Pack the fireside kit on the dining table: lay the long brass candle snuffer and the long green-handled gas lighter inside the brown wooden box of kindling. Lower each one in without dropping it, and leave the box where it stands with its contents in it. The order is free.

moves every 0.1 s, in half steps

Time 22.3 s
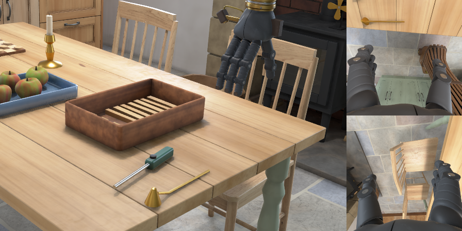C522 R623555708500600500431500427126t500425645i523574647m500574647r477574647e682525652 L546581514500600500568500573126t500576645i523426647m500426647r477426647e590481453

hold
Li500498499r500498499
Li500490495r500490495
Li500486493r500486493
Li500480489r500480489
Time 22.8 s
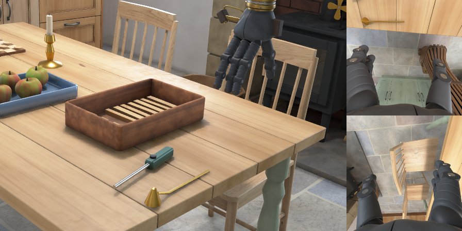C522 R623555708500600500431500427126t500425645i523574647m500574647r477574647e682525652 L546581514500600500568500573126t500576645i523415642m500426647r477415642e590481453

Li500485491r500485491
Li500487491r500487491
Li500491493r500491493
hold
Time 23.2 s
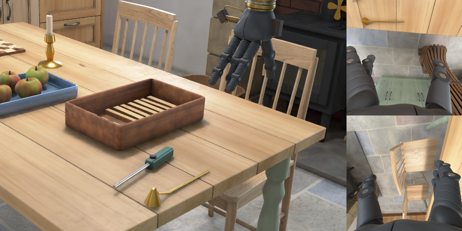C522 R623555708500600500431500427126t500425645i523574647m500574647r477574647e682525652 L546581514500600500568500573126t500576645i523399631m500426647r477399631e590481453

Lt500499500m500501500
R498494500 L498498498500496500500t500491500m500509500e507518495
R497484505502500502500 L491496495500490500500t500488500m500512500e516548489
R493472507505500505500 L484496493498480498500t500489500m500511500e524568488
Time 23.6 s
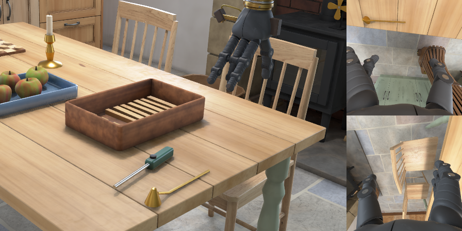C522 R622553709499600501432500427126t500425645i523574647m500574647r477574647e681524652 L544580513500600500564500577113t500567646i523398630m500436647r477398630e592486452

R490458510508500509500 L480496489497470496500t500491499m500511499e519572495
R486446513510500508500 L471494487497462496500t500493500m500511500e515568504
R484436515510500510500 L463490486496454499500t500494500m500511500
R484438515510500510500 L461490484494448499500t500494500m500512500
